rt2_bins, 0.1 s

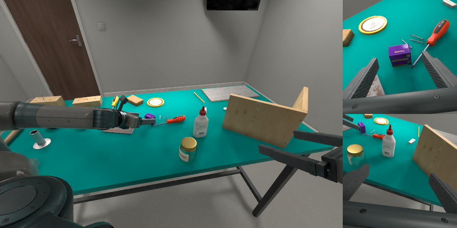R 543 -42 221, 49 71 -50, 83 -55 3, 128. L 556 512 63, 84 7 -54, 9 -100 0, 93. Camera 126 51 526, 67 46 -58, 56 -83 0

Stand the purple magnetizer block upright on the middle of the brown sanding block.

0 128 128 128 128 128 128 0 132 129 126 128 128 128 70
